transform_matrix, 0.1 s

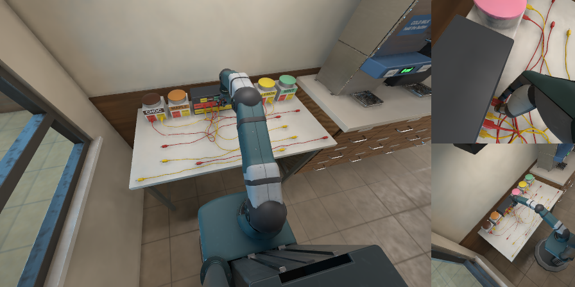R 766 -26 89, 31 56 -77, -17 -76 -62, 0, tips 13 37 125, 16 59 126, 7 45 63. Base. Head -12 55. Camera 9 158 733, 56 -12 -82, -21 -98 0
matrix: 0.936 -0.170 0.307 0.766 -0.323 -0.763 0.561 -0.026 0.139 -0.624 -0.769 0.089; gripper: 0.000; thumb: 0.013 0.037 0.125; index: 0.016 0.059 0.126; middle: 0.007 0.045 0.063
base: 0.000 0.000 0.000
head: -0.211 0.959

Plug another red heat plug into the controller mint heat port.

matrix: 0.930 -0.203 0.306 0.773 -0.348 -0.755 0.556 -0.024 0.118 -0.624 -0.773 0.089; thumb: 0.018 0.065 0.112; index: 0.021 0.029 0.113
head: -0.208 0.957
